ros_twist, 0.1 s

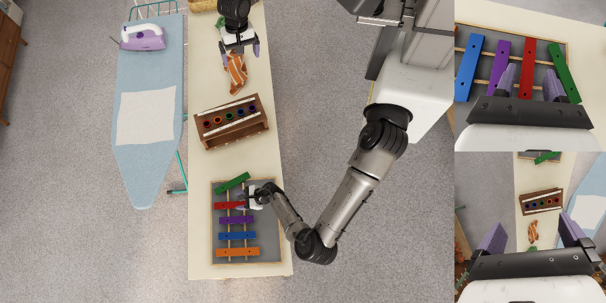R 515 69 600, -6 25 -97, 82 57 10, 94. L 471 434 88, 78 28 -57, 34 -94 0, 50. Base. Camera 190 682 1483, 27 -30 -92, -93 -32 -17

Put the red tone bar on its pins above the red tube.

right_twist: {linear: {x: 0.000, y: 0.000, z: 0.000}, angular: {x: 0.00, y: 0.00, z: 0.00}}
right_gripper: {position: 0.094}
left_twist: {linear: {x: 0.002, y: 0.001, z: -0.004}, angular: {x: 0.00, y: 0.00, z: 0.00}}
left_gripper: {position: 0.050}
cmd_vel: {linear: {x: 0.000, y: 0.000}, angular: {z: 0.00}}
